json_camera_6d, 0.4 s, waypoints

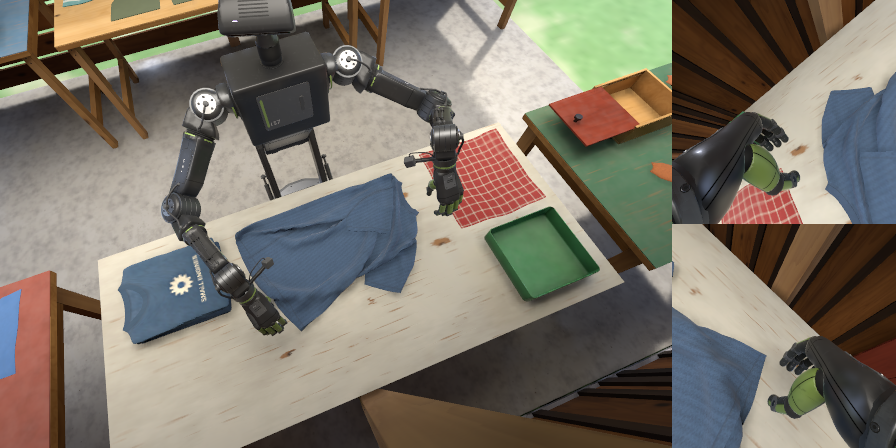R -184 279 1034, 12 35 93, 60 72 -35, 47, tips 15 16 125, 21 78 125, 4 77 125, -12 78 121, -28 80 109. L 298 -67 1015, -2 28 96, -36 -90 25, 47, tips 15 -16 124, 21 -78 126, 4 -78 126, -12 -78 122, -28 -80 109. Base. Camera 1138, -4 -43 -90
{"right": {"position": [-0.184, 0.279, 1.034], "rotation": [0.792, -0.598, 0.124, 0.598, 0.719, -0.354], "gripper": 0.047, "thumb": [0.015, 0.016, 0.125], "index": [0.021, 0.078, 0.125], "middle": [0.004, 0.077, 0.125], "ring": [-0.012, 0.078, 0.121], "little": [-0.028, 0.080, 0.109]}, "left": {"position": [0.298, -0.067, 1.015], "rotation": [-0.933, 0.340, -0.116, -0.359, -0.899, 0.253], "gripper": 0.047, "thumb": [0.015, -0.016, 0.124], "index": [0.021, -0.078, 0.126], "middle": [0.004, -0.078, 0.126], "ring": [-0.012, -0.078, 0.122], "little": [-0.028, -0.080, 0.109]}, "base": [0.000, 0.000, 0.000]}

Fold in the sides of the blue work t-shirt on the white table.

{"right": {"position": [-0.130, 0.270, 1.014], "rotation": [0.717, -0.645, 0.265, 0.695, 0.633, -0.340], "gripper": 0.047, "thumb": [0.015, 0.015, 0.124], "index": [0.021, 0.079, 0.125], "middle": [0.004, 0.078, 0.125], "ring": [-0.012, 0.078, 0.121], "little": [-0.028, 0.080, 0.109]}, "left": {"position": [0.298, -0.067, 1.015], "rotation": [-0.933, 0.340, -0.117, -0.359, -0.899, 0.252], "gripper": 0.047, "thumb": [0.015, -0.015, 0.124], "index": [0.021, -0.078, 0.126], "middle": [0.004, -0.078, 0.126], "ring": [-0.013, -0.079, 0.122], "little": [-0.028, -0.079, 0.109]}, "base": [0.000, 0.000, 0.000]}
